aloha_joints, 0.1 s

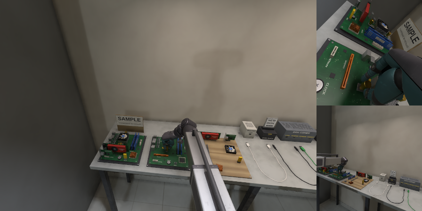R joints -1 87 184 36 -74 -72, 738 127 47, -1 2 -100, 38 93 1, 0, tips 7 36 123, 25 55 121, 6 35 81, -8 31 74, -18 32 65. Torso joints 635. Base. Camera 44 173 782, 85 1 -52, 2 -100 0
[-0.021, 1.521, 0.184, 0.631, -1.300, -1.259, 0.00, 0.007, 0.036, 0.123, 0.025, 0.055, 0.121, 0.006, 0.035, 0.081, -0.008, 0.031, 0.074, -0.018, 0.032, 0.065, 0.635, 0.000, 0.000, 0.000]

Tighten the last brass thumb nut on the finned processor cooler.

[-0.021, 1.521, 0.185, 0.631, -1.300, -1.258, 0.00, 0.021, 0.053, 0.116, 0.021, 0.042, 0.116, 0.007, 0.034, 0.080, -0.008, 0.031, 0.074, -0.018, 0.032, 0.066, 0.635, 0.000, 0.000, 0.000]
